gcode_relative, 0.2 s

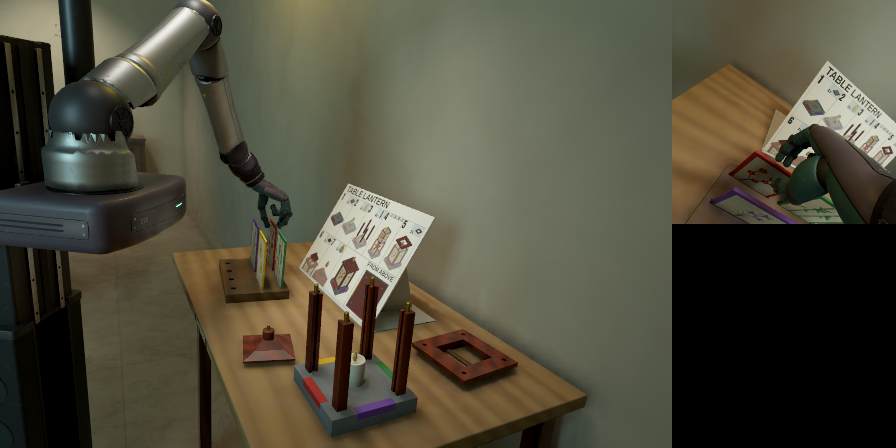R 221 566 952, 1 1 -100, 91 41 1, 19, tips 15 30 125, 23 64 126, 6 64 126, -10 40 66, -22 39 60. Base. Camera 507 -671 1294, -8 96 -26, 99 10 7

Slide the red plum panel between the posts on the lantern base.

G91 G1 X0.1 Y-0.2 Z-1.0 A0.0 B0.0 C0.0 S16.9
M100 (thumb) 0.1 3.0 0.0
M100 (index) 0.0 -3.5 0.0
M100 (middle) 0.0 -3.1 0.0
